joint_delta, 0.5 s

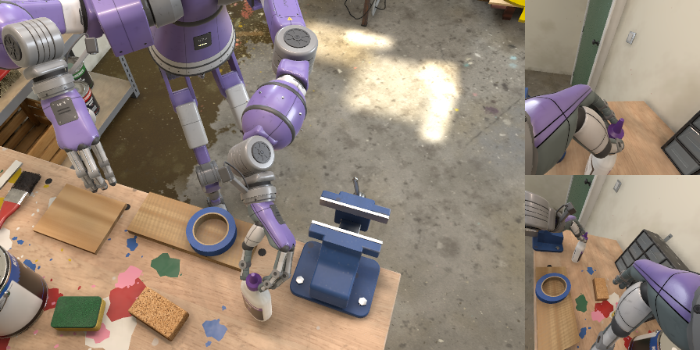R joints 9 112 42 111 96 -71 37, 483 -320 1163, 0 0 -100, 100 0 0, 96, tips 15 -12 123, 21 106 124, 4 106 125, -13 107 122. L joints 112 -7 -84 42 33 -44 124, 772 -144 1040, 47 -67 -58, -82 -57 0, 23, tips 15 -27 124, 21 -66 125, 4 -66 125, -13 -59 120. Torso joints 408. Camera 1063 -197 1793, -54 17 -83, 40 91 -7

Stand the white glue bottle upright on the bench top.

L486497498494482510511485t502481494i499514496m500506498r500500500
